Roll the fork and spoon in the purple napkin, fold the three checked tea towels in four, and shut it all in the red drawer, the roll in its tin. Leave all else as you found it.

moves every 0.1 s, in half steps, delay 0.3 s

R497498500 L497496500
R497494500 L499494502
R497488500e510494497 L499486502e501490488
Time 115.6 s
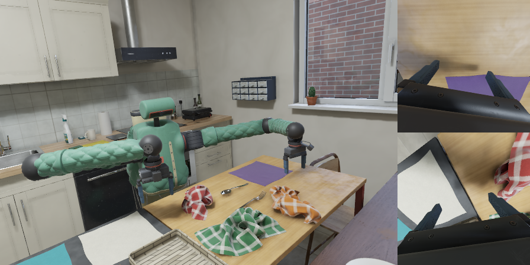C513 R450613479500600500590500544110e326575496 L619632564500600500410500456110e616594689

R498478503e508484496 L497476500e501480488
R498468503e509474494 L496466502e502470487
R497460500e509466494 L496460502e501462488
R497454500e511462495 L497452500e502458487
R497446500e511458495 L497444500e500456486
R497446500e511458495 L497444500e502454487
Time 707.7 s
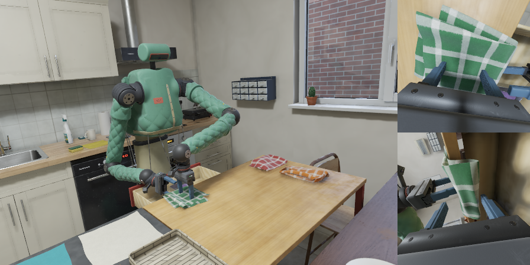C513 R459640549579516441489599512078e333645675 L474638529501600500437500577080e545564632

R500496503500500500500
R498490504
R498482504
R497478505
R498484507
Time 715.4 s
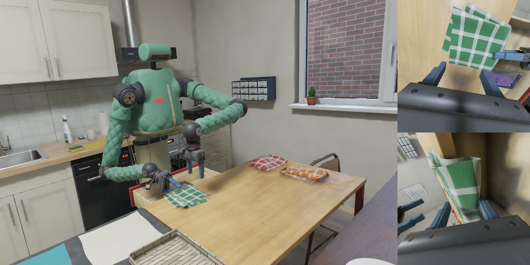C513 R464642546574541447473591533063e331645657 L489613530500600500437500577080e557551636

hold
hold
L500496503
R500496503500500500496 L501496504
L508496506
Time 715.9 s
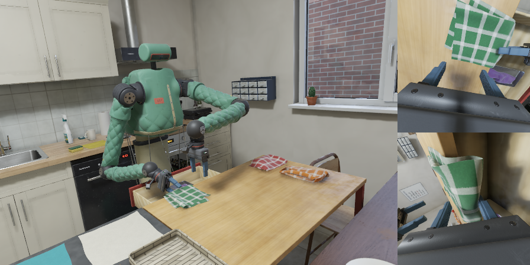C513 R464641546574541447473591533060e331645657 L493612531500600500437500577080e559551638

R498494504500500500492 L515496508
R497494505 L519498510
R497494505498500501496 L519498510
R497494505 L519496510
R498492504499500498496 L519496510
R498492504 L518496508
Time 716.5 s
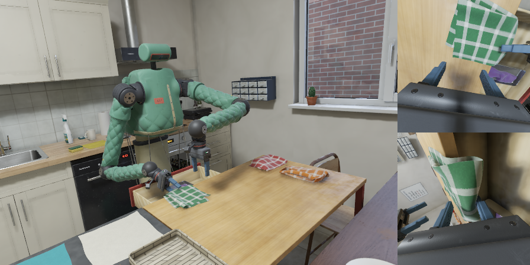C513 R464641546574541447473590533052e331645657 L495612531500600500437500577080e561551640

R497494505500500500496 L519498510
R497494505 L519496510
R498492504500500500495 L519496510
R498492504 L518496508e504494502
R497496505500500500495 L518498508
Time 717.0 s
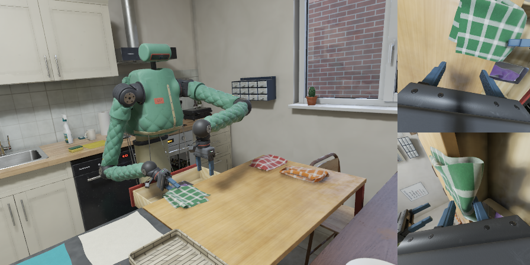C513 R463640547574541447473591532040e330645658 L500612533500600500437500577080e564551643

R497496505 L519496510
R497496505500500500494 L521498511
R500494506 L519496510
R500496506500500500495 L518496508
R497496505 L518496508
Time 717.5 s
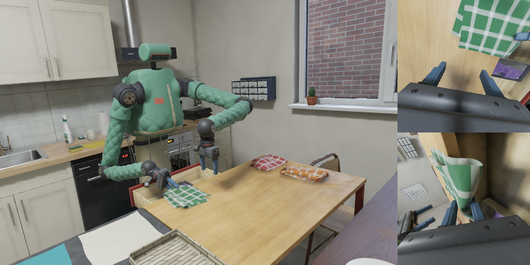C513 R462639547574541447473591533030e329645658 L505612535500600500437500577080e567550645

R497496505500500500495 L519498510
R497496505 L519498510
R498496504500500500497 L519496510
R498496504 L518496511
R500496503498500501497 L518496511
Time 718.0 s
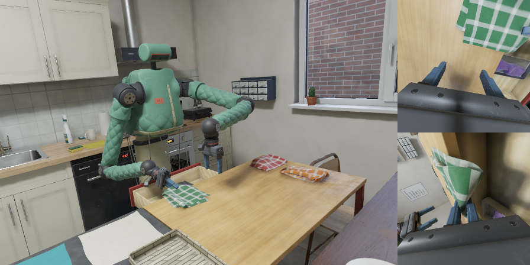C513 R462639548574541447473591533014e329645659 L511612537500600500437500577080e570550648

L518498511
R500498503499500498497 L518498511
L518498511
L515496511
R500500503 L515496511
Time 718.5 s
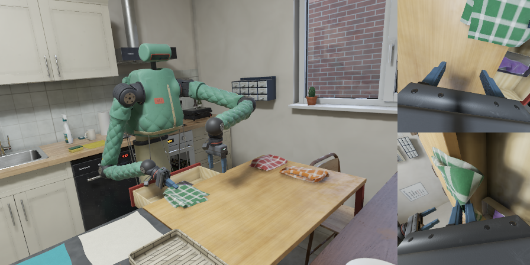C513 R462638548574541447473591533008e329645659 L516612539500600500437500577080e573550652

R500500503501500502500 L516498510
R500500503501500502490 L516498510
L514496509
R500500503 L509496508
L507498505
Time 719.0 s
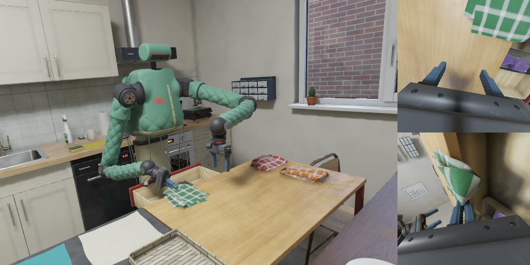C513 R461638549575540447474591532006e328644660 L520612541500600500437500577080e575550655

L504498505
hold
hold
hold
R497500505503500503500
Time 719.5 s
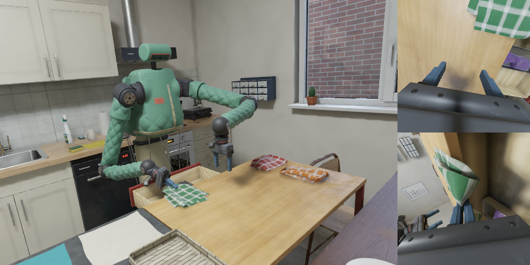C513 R461638549575540447474591532005e328644660 L522612542500600500437500577080e576550656

R495498510
R492496512503500503500e498498491
R491494514504500505500
R489492515505500503500
R486490520507500505500
R481494527511500509500
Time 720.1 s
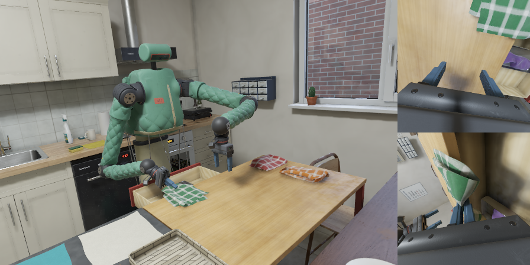C513 R460638550574542448472590534005e327644660 L523613542500600500437500577080e577550656

R475494532513500512500e492496494
R472496535515500514500e488494489
R471498536518500514500
R474504534519500515500
R475510532520500517500
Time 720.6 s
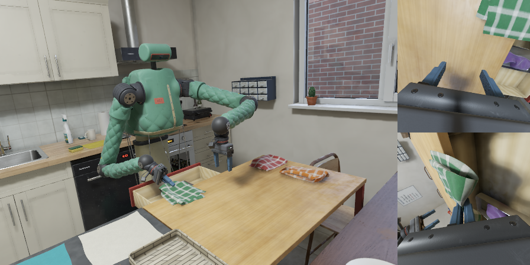C513 R456637555571551451467585541005e325643662 L523612542500600500437500577080e577550656

R475514530520500517500
R475514530520500517500e495498473
R475512530520500517500
R474514531521498518500
R475520532521498518500
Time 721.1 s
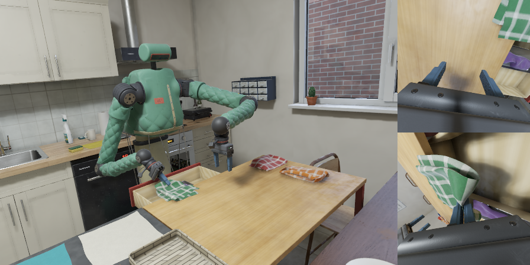C513 R449639563563567461457573553005e322642661 L522612542500600500437500577080e577550656

R477526531523500520500 L500496503
R477528531523500520500
R475530530523500520500
R474530531523500520500
R474526531524500519500
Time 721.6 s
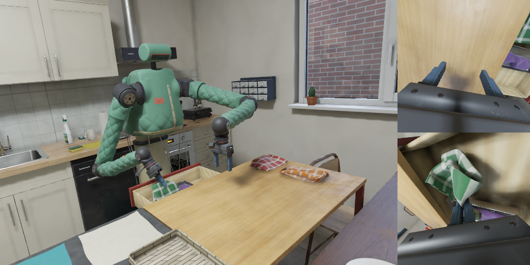C513 R442645572550583477446551567005e320641657 L522612542500600500437500577080e577550656

R478524530521500518500e503500470
R480522528520500517500e489490454
R478522527520500517500e474480440
R478522527519500515500e472476434
R481518524516500512500e478480445
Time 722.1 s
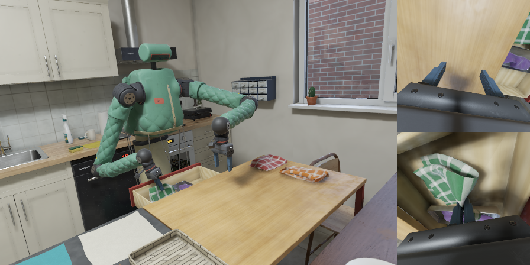C513 R435653579535594496439526575004e319640653 L522612542500600500437500577080e577550656

R486514520515500511500e487486455
R490508516511500509500e493488461
R492506512507500508500e494490466
R494502508e499496477
R498498504503500500500e505500488
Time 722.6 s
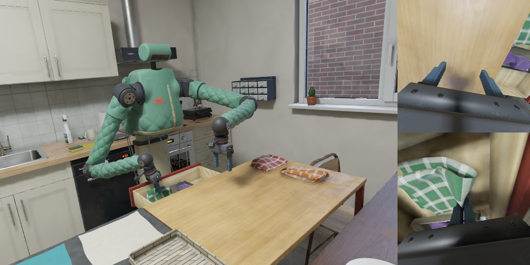C513 R430659585522597511437506578004e311634640 L522612542500600500437500577080e577550656

hold
hold
hold
R500498503e500496482
Re492490473
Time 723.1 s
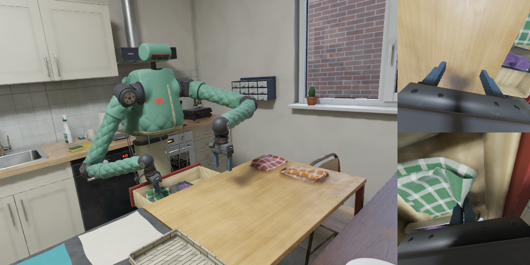C513 R429660587520597515437501578004e309632636 L522612542500600500437500577080e577550656

R498500504e488486468
R498500504500498500500e491486471
R497500505e494492481
R497500505497500500510
R497500508497500500505
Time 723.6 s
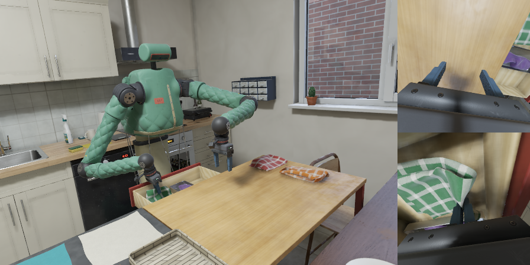C513 R429660587520597515437501578004e307630633 L522612542500600500437500577080e577550656

R495496510500500500505
R494496511
R492498512500500500517
R492498512
R492496509
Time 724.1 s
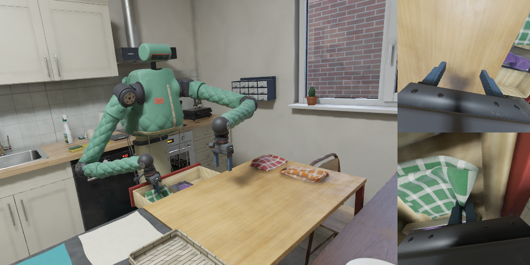C513 R428661588520597514436502577009e304628632 L522612542500600500437500577080e577550656

R495488507
R498482504
R500478503
R500478503
R498476504
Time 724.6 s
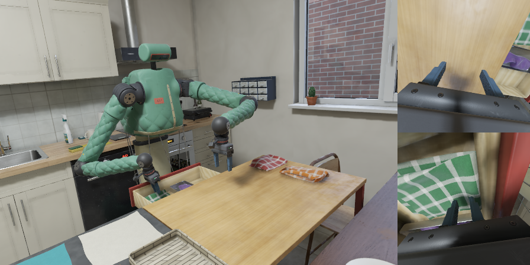C513 R426660590520597514437502577026e302627634 L522612542500600500437500577080e577550656

R500476503499500498505
R505472493491500492500
R510466484481500485509
R511462479474500480500
R510462478474500480505
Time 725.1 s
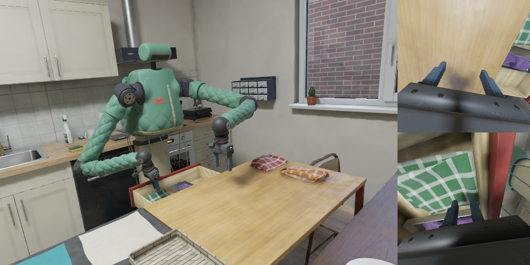C513 R426655590520597514437502577026e302627632 L522612542500600500437500577080e577550656

R511460479474500480500
R511460479476500479505
R511460479476500479500
R510460478474500480503
R510466484479500482500
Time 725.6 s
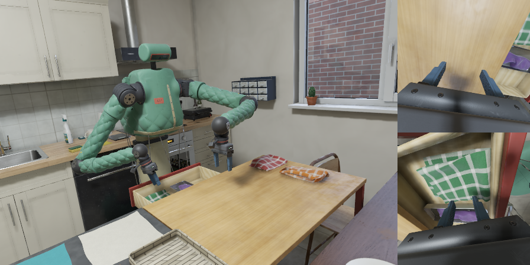C513 R429645584536593494439529574040e297624637 L522612542500600500437500577080e577550656

R508472488482500486500e492496512
R505476490485500489500
R503482495491500492500
R503490497
R502496499499500498500
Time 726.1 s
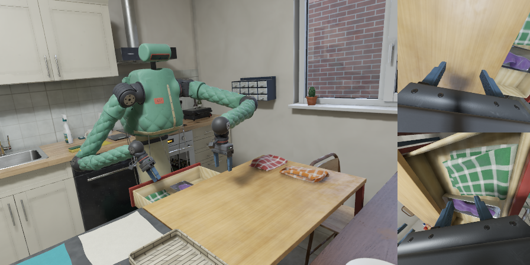C513 R431636579551583476446553566048e293622644 L522612542500600500437500577080e577550656

hold
hold
L508498512500494500500
L517500522501488502500
R501496504 L525502531501484502500e514502519
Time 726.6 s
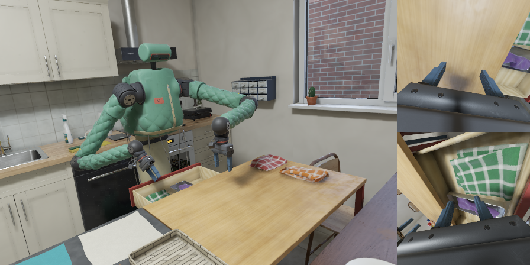C513 R432635578554580473448557563048e292622646 L522612542500600500437500577080e577550656

L529502536500480500500
L537502545499472498500
L545504554500466500500
L547506557500464500500
L549506558500464500500
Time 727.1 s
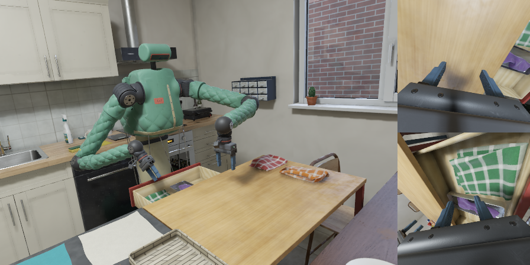C513 R432634578554580473448557563048e292622646 L527613547500600500428499570080e581550662

L547506557500464500500e528506556
L549506556500464500500
L549504556500464500500
L549506558501464502497
L549506558501464502500
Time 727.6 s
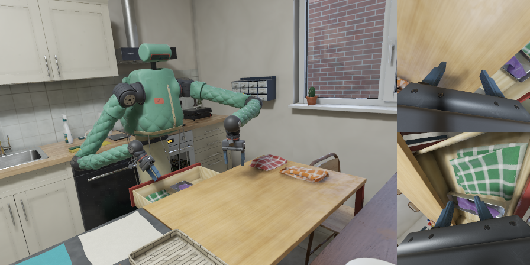C513 R432634578554580473448557563048e292622646 L538615560500600500411500546080e589552678

L547506557500466500500
L547506557500464500500e518504556
L549506558500464500500e518498556
L547506557500464500500
L547506554500464500500
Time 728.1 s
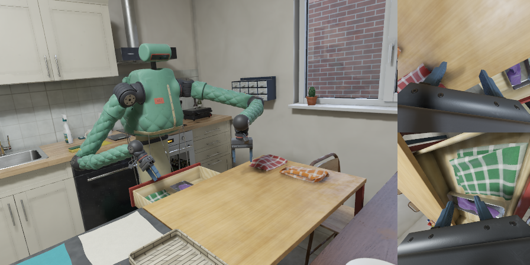C513 R432634578554580473448557563048e292622646 L552617574499600500401499513077e596555695

L541504549500470500500
L533504540500476500500
R498498501 L525502531500482500500
L518500524500486500500
L508498512500492500500
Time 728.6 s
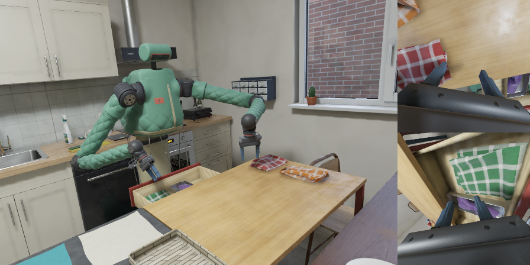C513 R432634578554580473448557563048e292622646 L565620590499600500402499478077e600555711

L501498504
hold
hold
hold
hold
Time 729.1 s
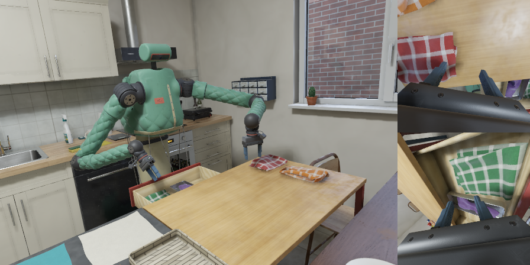C513 R432634578554580472448557563048e292622646 L570621595499600500405499467077e601555717

L498498501
L497498500
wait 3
R503498495495500497504 L512500505500498500500
R509498486491500492507 L528502508500496500500
R515500481488500489500 L538502510500496500500
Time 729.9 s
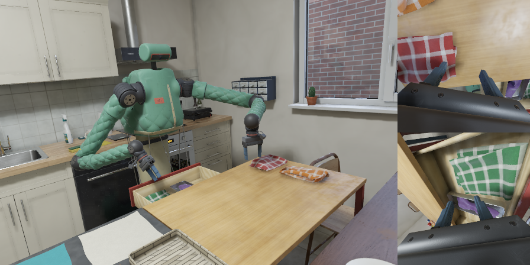C513 R432634578554580472448557563048e292622646 L570621595499600500405499467077e601555717

R519500476487500488507 L545502511502494499500e504492507
R523500469481502485500e518516511 L557506517502492499500e503492513
R527498461477502480505 L570508519500492500500e503496519
R528498459476500479500 L575508519500490500500e502498517
R528500462476500481500 L570508516499490498500
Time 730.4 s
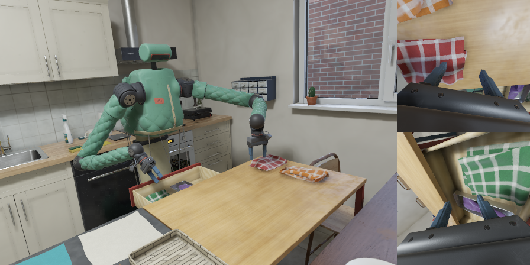C513 R436635573560572465453567557061e293623649 L579622596500600500407500464077e602554719

R522500473481500485500e534528523 L546514510499494498500
R514502485489500491500e534528526 L517520507
R508504491492500494500e532524525 L504520505502498499500
R508504491492502494504e531522523 L503518503
R508504491493502492500e531522523 L501520502500498500500
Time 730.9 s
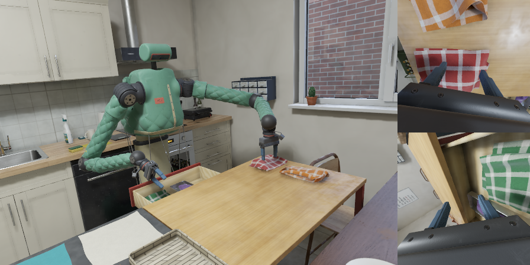C513 R442635564569555453464583543066e298628655 L595625600500600500410500457077e603553725

R508502491493500492505e533520522 L501520502
R509504492492500494500e531520520 L501522502499498498500
R509506492493500495500e531520518 L503522503
R508504493495500494500e531518518 L503518503500498500500
R505500493495500494500e530516516 L501512502
